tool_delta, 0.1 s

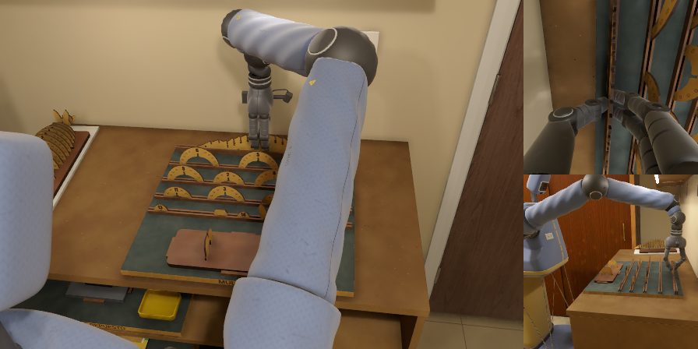R -31 835 1126, -1 100 -6, -15 -6 -99, 1, tips 0 -13 177, 15 10 179, -15 10 179. Base. Camera 905, -2 65 76, 100 4 0

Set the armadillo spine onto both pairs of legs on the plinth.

R500500500500500500499t500517491i500488494m500487493 B500500500
